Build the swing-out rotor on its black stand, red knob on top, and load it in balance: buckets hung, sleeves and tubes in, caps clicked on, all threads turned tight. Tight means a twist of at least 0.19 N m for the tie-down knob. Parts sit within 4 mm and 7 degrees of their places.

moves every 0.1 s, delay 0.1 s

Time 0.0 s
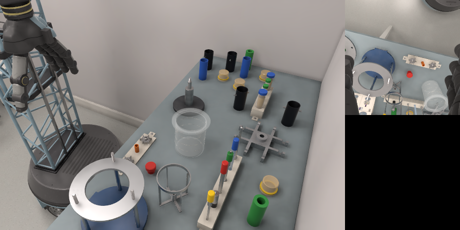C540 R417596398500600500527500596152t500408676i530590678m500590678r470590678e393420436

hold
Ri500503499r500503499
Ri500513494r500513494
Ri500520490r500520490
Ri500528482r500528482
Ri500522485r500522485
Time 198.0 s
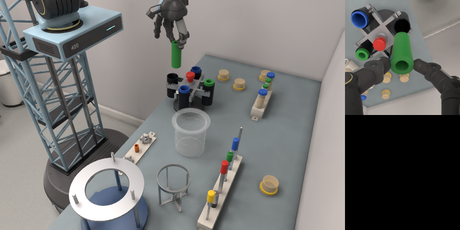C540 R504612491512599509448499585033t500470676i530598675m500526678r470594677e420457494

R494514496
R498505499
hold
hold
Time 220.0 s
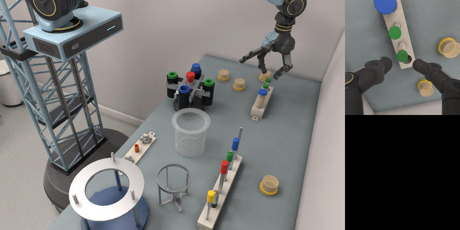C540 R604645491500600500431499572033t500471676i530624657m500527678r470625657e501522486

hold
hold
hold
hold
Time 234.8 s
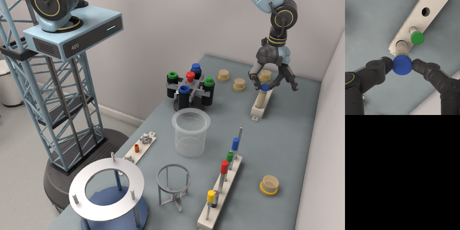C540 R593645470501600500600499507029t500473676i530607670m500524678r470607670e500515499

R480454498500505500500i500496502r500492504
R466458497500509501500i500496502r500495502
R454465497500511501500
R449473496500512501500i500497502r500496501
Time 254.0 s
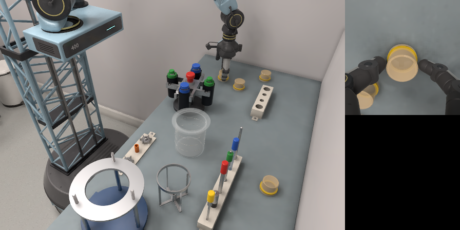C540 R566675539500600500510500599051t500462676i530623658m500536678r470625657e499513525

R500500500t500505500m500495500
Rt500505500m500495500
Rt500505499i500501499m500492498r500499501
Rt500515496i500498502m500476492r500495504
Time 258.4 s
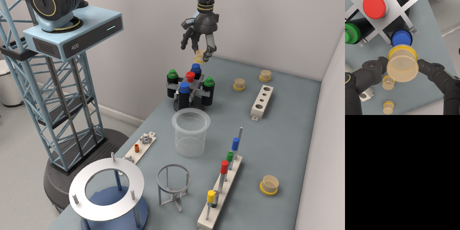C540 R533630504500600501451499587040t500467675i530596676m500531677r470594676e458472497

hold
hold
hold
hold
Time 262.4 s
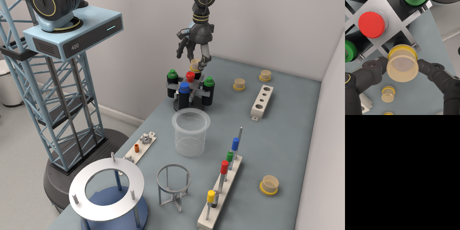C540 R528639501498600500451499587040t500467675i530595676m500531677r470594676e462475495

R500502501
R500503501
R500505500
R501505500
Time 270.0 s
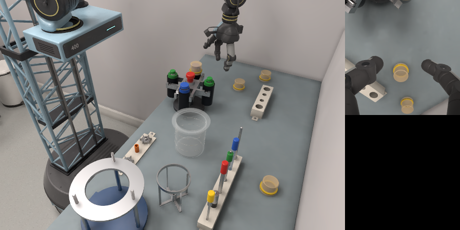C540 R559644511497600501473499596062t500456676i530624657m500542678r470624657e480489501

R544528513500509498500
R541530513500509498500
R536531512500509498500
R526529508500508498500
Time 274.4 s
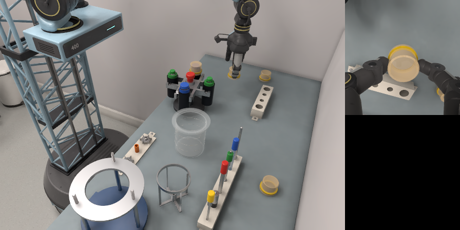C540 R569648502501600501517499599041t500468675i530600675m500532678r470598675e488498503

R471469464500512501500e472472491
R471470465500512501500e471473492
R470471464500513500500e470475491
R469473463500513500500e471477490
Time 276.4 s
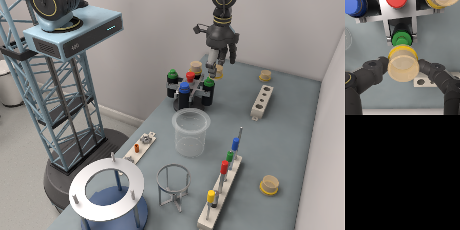C540 R544630473501600501550499587041t500468675i530600675m500532678r470594676e466478494

hold
hold
hold
hold
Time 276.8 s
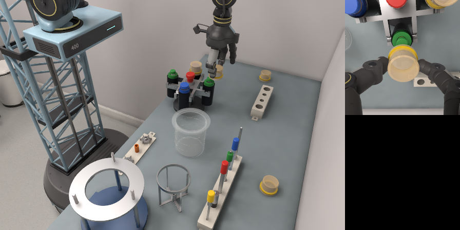C540 R544630473501600501550499587041t500468675i530600675m500532678r470594676e466478494

hold
hold
hold
hold
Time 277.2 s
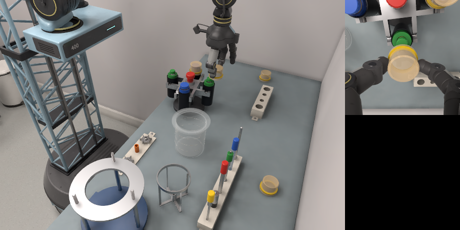C540 R544630473501600501550499587041t500468675i530600675m500532678r470594676e466478494

hold
hold
hold
hold
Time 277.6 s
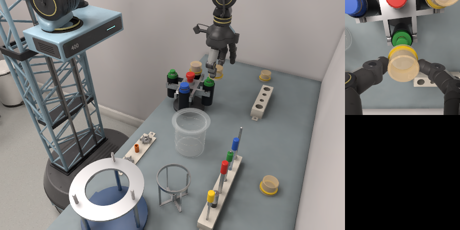C540 R544630473501600501550499587041t500468675i530600675m500532678r470594676e466478494

hold
R492502503502500500500t500528489m500454479
R485505505503500500500t500529489m500453478
R485510505
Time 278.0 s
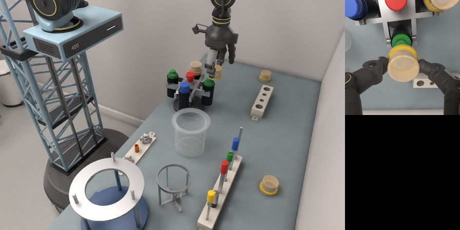C540 R542631474500600503550498587041t500468675i530600675m500532678r470594676e465478493

R491515504501500500500
R497518502
R499517500
R499510499
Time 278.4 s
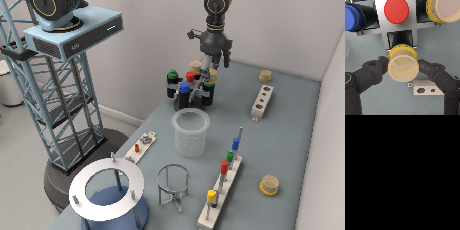C540 R539638475500600504550496587041t500468675i530600675m500532678r470594676e467479491

hold
hold
hold
hold
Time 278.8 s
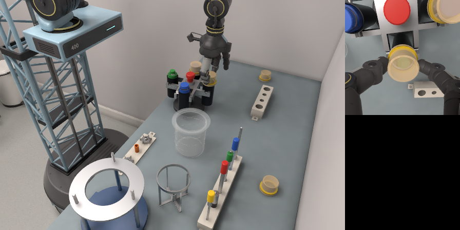C540 R539639475501600504550496587041t500468675i530600675m500532678r470594676e468480491

hold
R500500500
R500501501
R500502501
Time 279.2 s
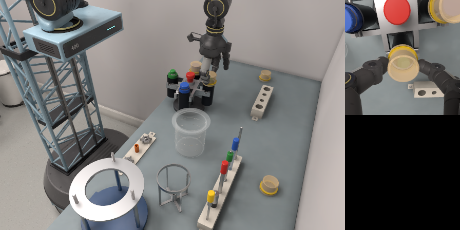C540 R539639475501600504550496587041t500468675i530600675m500532678r470594676e468480491

R499503500
R499504500
R499505500
hold
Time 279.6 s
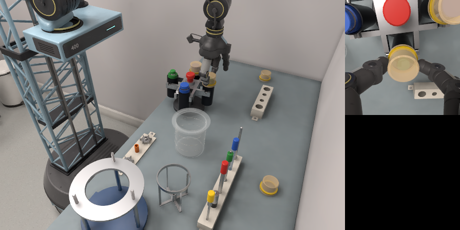C540 R539640475501600504550496587041t500468675i530600675m500532678r470594676e468480491

hold
hold
hold
hold
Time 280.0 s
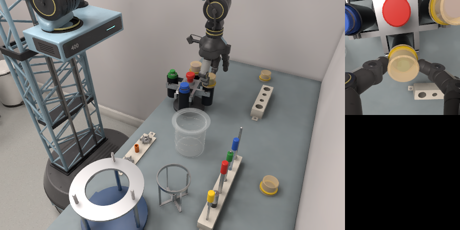C540 R539641475501600504550496587041t500468675i530600675m500532678r470594676e469481491

hold
hold
Rt500530489m500453477
hold
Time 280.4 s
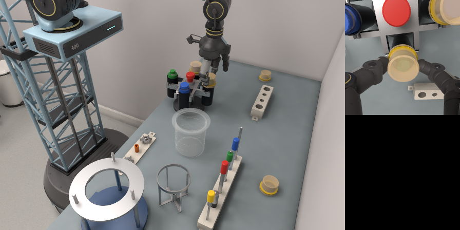C540 R539641475501600504550496587041t500468675i530600675m500532678r470594676e469481491

hold
hold
hold
hold
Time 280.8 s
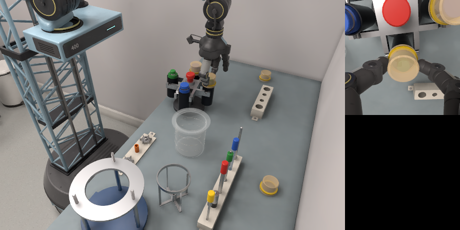C540 R539641475501600504550496587041t500468675i530600675m500532678r470594676e469481491

hold
hold
R500502500
R500505500
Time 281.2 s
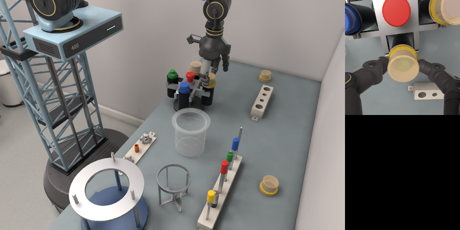C540 R539641475501600504550496587041t500468675i530600675m500532678r470594676e469481491

R500507500
R500508500
R500511500
R500514500
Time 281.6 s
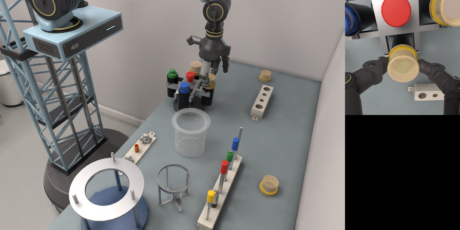C540 R539643475501600504550496587040t500468675i530600675m500532677r470594676e470482491

R500515500t500530488m500454479
R499516501
R499516501
R499514501
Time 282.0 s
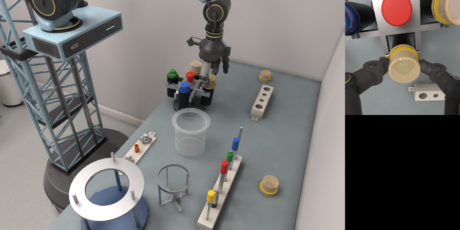C540 R539643475501600503550497587040t500470674i530600675m500533677r470594676e471482490

R499508501
R499501501
R499494501
R499488500
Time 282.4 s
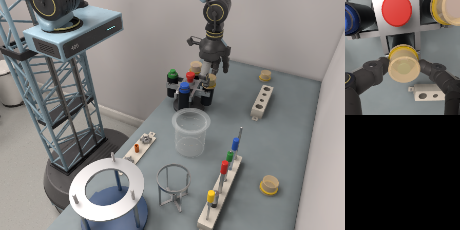C540 R539642475500600504550496587040t500469674i530600675m500533677r470594676e470482490

R500489500
hold
hold
hold
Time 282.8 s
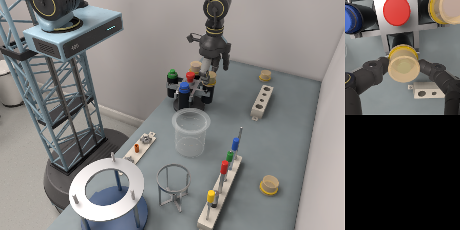C540 R539640475501600504550496587040t500469674i530600675m500533677r470594676e468480491

hold
hold
hold
hold
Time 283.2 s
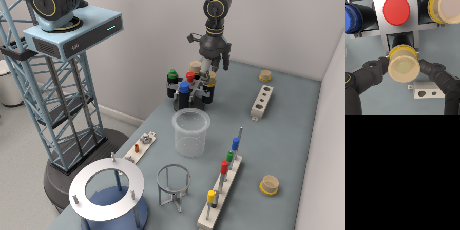C540 R539640475501600504550496587040t500469674i530600675m500533677r470594676e468480491

hold
hold
hold
hold
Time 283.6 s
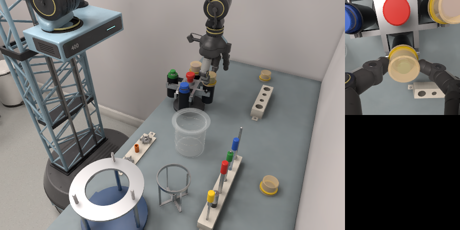C540 R539640475501600504550496587040t500469674i530600675m500533677r470594676e468480491

hold
hold
hold
R499504500
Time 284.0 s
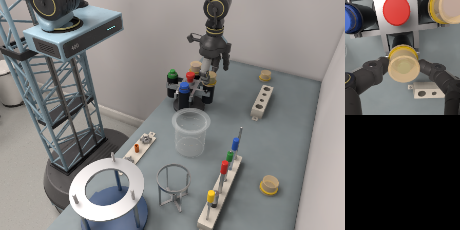C540 R539640475501600504550496587040t500469674i530600675m500533677r470594676e468480491

R498509500
R498508500
hold
hold
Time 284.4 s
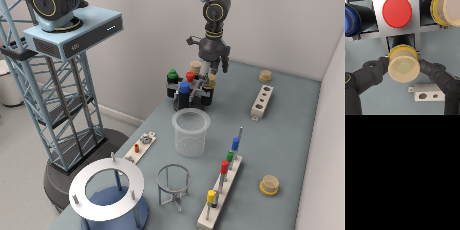C540 R539642475500600504550496587040t500469674i530600675m500533677r470594676e469481490

hold
hold
Rt500527491m500457483
Rt500512497m500480495
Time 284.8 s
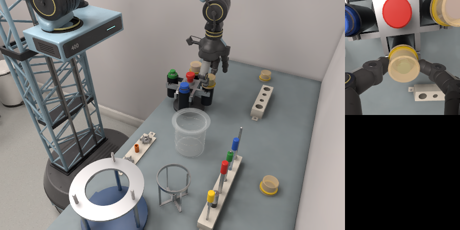C540 R538642475501600504550496587041t500469674i530600675m500533677r470594676e469481490

Rt500500499m500499500
R500498500t500499500m500501500
R500486500e493494505
R501474497t500500499e486488506
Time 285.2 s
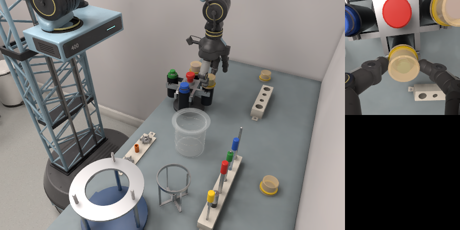C540 R538642475500600504550496587045t500467675i530600675m500535678r470594676e469481490

R506466486500498500500t500498500i500502499m500501500r500502499e485488499
R511470471500496500500t500493500i500506497m500505500r500507497e490495490
R517479457500495501500t500491501i500513492m500506500r500515492e498503483
R520487451500495500500t500492501i500516489r500522487e506510478
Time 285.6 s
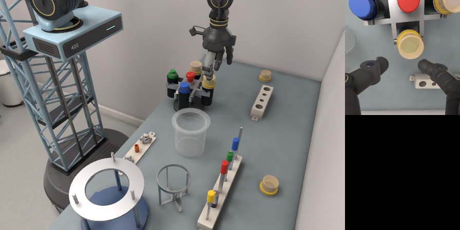C540 R542629468501600504547496588050t500464675i530604673m500537678r470598674e464477490

R522493449500495500500i500513490r500519488
R522496449500495500500t500497501i500509493r500515489
R522498449499495500500i500509493r500509493
R521498449499495499500
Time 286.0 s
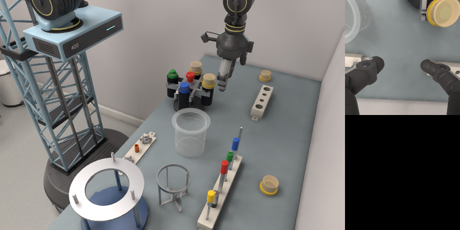C540 R550626447500600504540496592060t500457676i530619662m500540678r470620661e467482480

R521499448499495499500i500504496
R521500448499495500500i500502498m500501501r500501499
R522501449499495500500i500503497
R522502449499495499500i500505496
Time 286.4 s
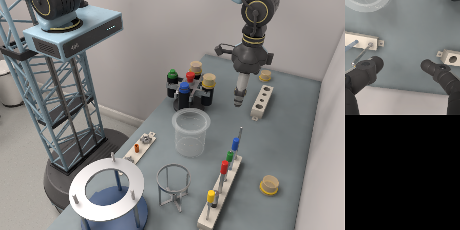C540 R559626425499600503533497594061t500457676i530621660m500541678r470624657e472492469

R521503449499495499500
R521507449499495499500i500503497
R521512450499495499500i500500499
R521517451499495499500
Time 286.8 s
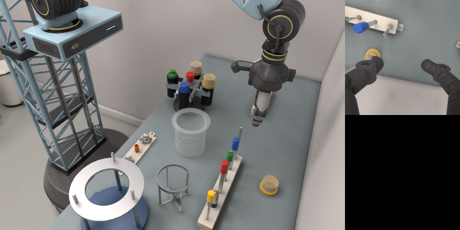C540 R568628404499600503526498597062t500457676i530625656m500542678r470624657e478505457

R519523453499495499500
R518529457499495499500i500501500
R516537463498495499500i500500501
R514543469498495499500i500500501
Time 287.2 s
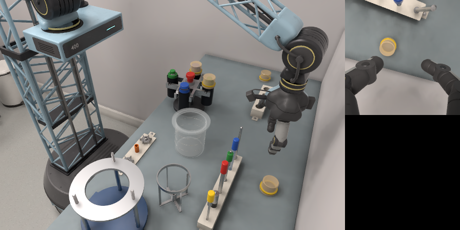C540 R575638385499600502519498598062t500457676i530626656m500542678r470624657e484526445

R510549478499495499500
R507550485499496499500
R504544492499496499500
R502532497499497499500
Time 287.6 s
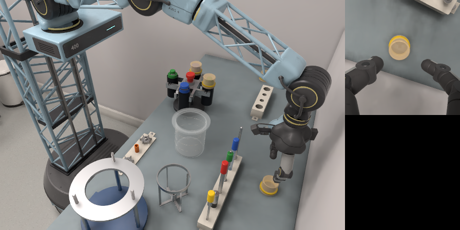C540 R579657377499600502512499599062t500457676i530624658m500542678r470624657e489548439

R501517500
R500505500
hold
hold
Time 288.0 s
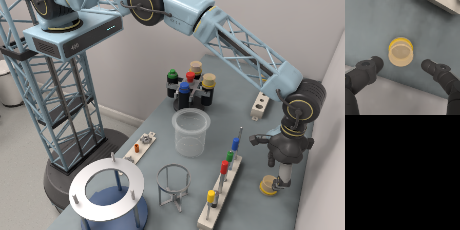C540 R579664376500600501510499599062t500457676i530623658m500542678r470624657e490555438

R499511499
R498522498
R498528498e503517502
R499523499t500502500m500498500e504515502
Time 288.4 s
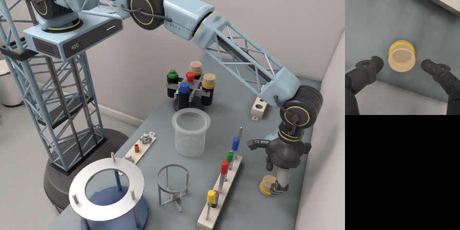C540 R579670376500600501510499599062t500457676i530623658m500542678r470624657e490558437

R499515501t500505500m500494500
R500506499t500505500
R500501499t500505500m500494500
Rt500505500m500494500
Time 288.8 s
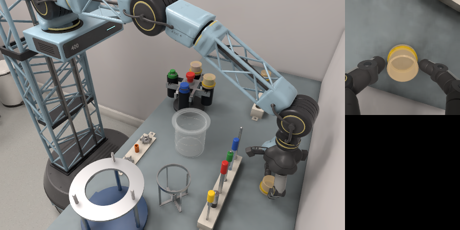C540 R578675375500600501510499599053t500460676i530623658m500537679r470624657e491562438

Rt500505500m500494500
Rt500505500m500494500
Rt500501499m500498499
Rt500511497i500499501m500482494r500497503
Rt500522493i500496504m500467487r500493506
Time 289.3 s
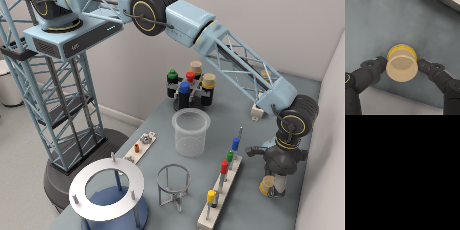C540 R578675376500600501510499599045t500464676i530623658m500533679r470624657e491562438

Rt500529490i500492507m500457481r500493506
R500497500t500529490i500491507m500459482r500492506
R500485500t500529490i500492506m500458482r500492506
R499469501i500492506r500492506
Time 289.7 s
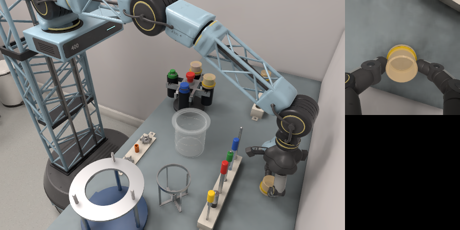C540 R578674376500600501510499599041t500466675i530615665m500530677r470616664e491561438

R498454502i500492505r500492505
R496446505i500493505r500492505
R494443510500501500500i500497502r500492505
R491444515i500497502r500492505
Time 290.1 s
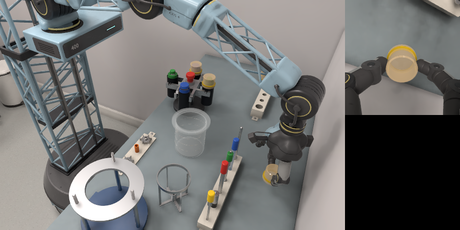C540 R578658376500600500510500599041t500466675i530607671m500530677r470607670e489548439

R487447521i500501499r500492504
R483452527501501501500
R479458534
R475464539501501501500r500497501
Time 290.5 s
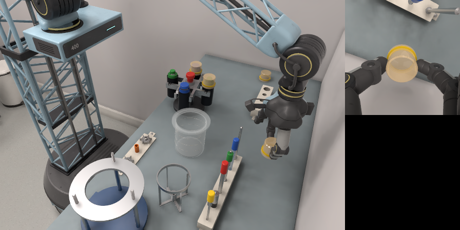C540 R572635386501600500512500599041t500466675i530603673m500530677r470598675e481519447

R473472544
R471478546
R470486549501501501500
R469491549e480460530
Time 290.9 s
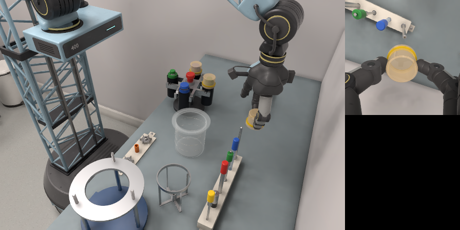C540 R562624401501600500513500599041t500466675i530603673m500530677r470595676e473502455

R469496549
R469498550500501501500
R468499549
R468499549501501501500
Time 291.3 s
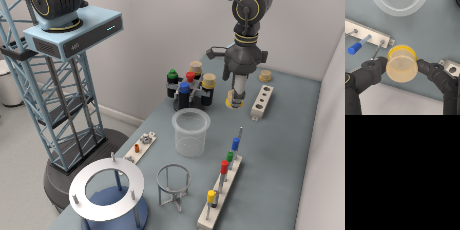C540 R550622422501600500514500599041t500466675i530603673m500530677r470595676e465487467

R468500549
R469500550
R469500550
R469500549500501500500
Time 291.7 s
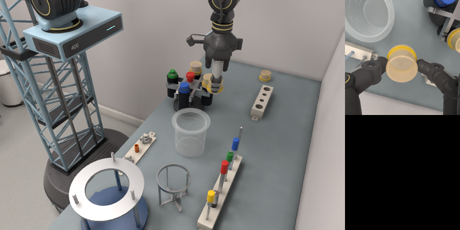C540 R535622445501600501515499599041t500466675i530603673m500530677r470595676e455474480

R468501548
R468501548501501501500
R469503549501501501500e484487525
R470505549501501501500
